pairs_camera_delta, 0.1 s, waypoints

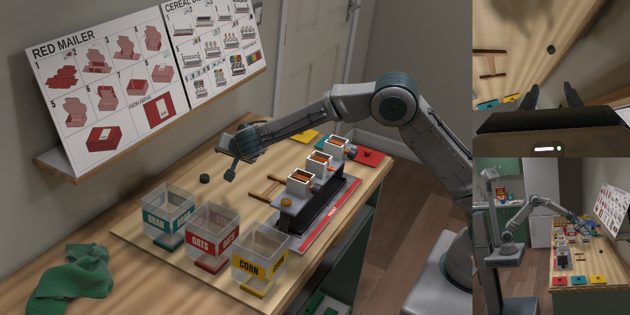R -23 -13 1477, -27 11 96, -91 -35 -21, 51. Base. Camera 967, 4 -84 -54

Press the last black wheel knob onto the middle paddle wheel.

position x=-35 y=+45 z=+59 rotation rx=+5.6 ry=-2.7 rz=-18.8 | base forward=+0 left=+0 turn_left=+0.0
